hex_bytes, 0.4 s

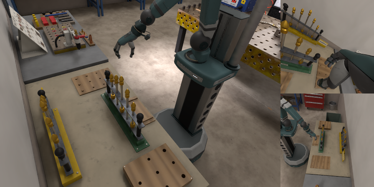R -56 545 879, -1 100 0, -99 -1 -11, 52, tips 15 13 124, 24 80 125, 7 80 125. Base. Camera 837, 4 69 72, 100 -5 0

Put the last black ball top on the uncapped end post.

7E27C881B7FD80580D760800800800800800800800800800800800800
